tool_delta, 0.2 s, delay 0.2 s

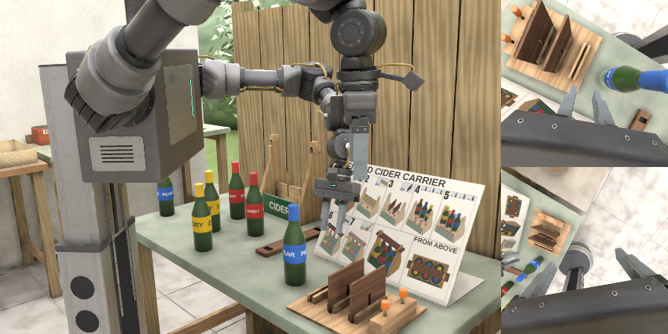R 171 183 755, 0 100 0, -15 0 -99, 110. L 188 438 1119, -19 95 -26, -82 0 57, 30. Camera 592, -1 23 97, 100 5 0

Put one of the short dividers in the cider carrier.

R500500500500500500500 L546420531492505522500
